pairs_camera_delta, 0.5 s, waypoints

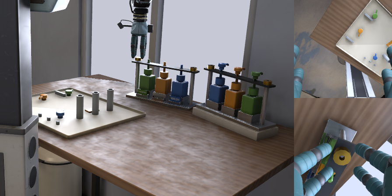R -35 -181 1705, -5 96 28, 9 -27 96, 30, tips 19 -23 131, 19 23 131, -19 23 131, -19 -23 131. L -473 -443 1531, -6 96 28, 99 8 -7, 112, tips 19 66 131, 19 -66 131, -19 -66 131, -19 66 131. Base. Camera 478, 6 -96 -28

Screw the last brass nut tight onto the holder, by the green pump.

R: position x=-1 y=+9 z=+2 rotation rx=+0.6 ry=-8.2 rz=-2.4 grip=+1 thumb thumb_x=+0 thumb_y=-1 thumb_z=+0 index index_x=+0 index_y=+0 index_z=+0 middle middle_x=+0 middle_y=+0 middle_z=+0 ring ring_x=+0 ring_y=+1 ring_z=+0 | L: rotation rx=-0.1 ry=+0.0 rz=+0.0 | base forward=+0 left=+0 turn_left=+0.0
